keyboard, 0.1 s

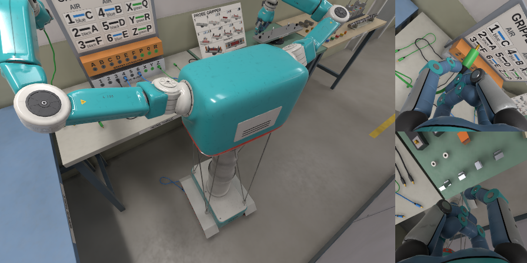R 347 479 1101, -15 98 14, 71 20 -67, 0, tips 0 17 96, 15 0 123, 0 -16 69, -15 0 123. L -515 272 669, -43 60 67, -34 -80 50, 0, tips 0 -17 96, 7 0 121, 0 16 69, -7 0 121. Base. Camera 1597, 1 78 62, 100 -1 0

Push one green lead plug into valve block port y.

L> d14 f17 w4 k1
